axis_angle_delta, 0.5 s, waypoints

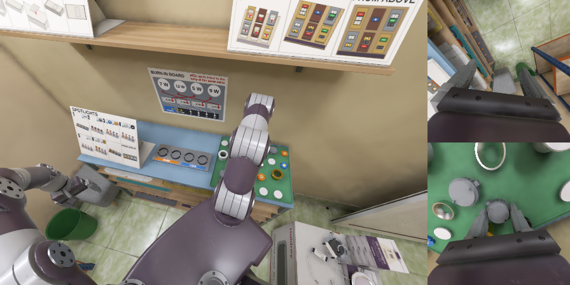R 253 -551 29, 0 1 -100, 98 18 0, 49. L 536 228 130, 0 0 -100, 0 100 0, 94. Base. Head -42 53. Camera -2 -52 812, 45 -41 -80, -67 -74 0

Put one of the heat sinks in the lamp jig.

right position: 0.1 0.0 3.2; rotation: -0.08 -0.02 1.00 0.5; gripper: 4.1
left position: 0.0 0.0 0.0; rotation: -0.71 -0.70 -0.02 0.1
base: 0.0 0.0 0.0
head: 0.2 0.0
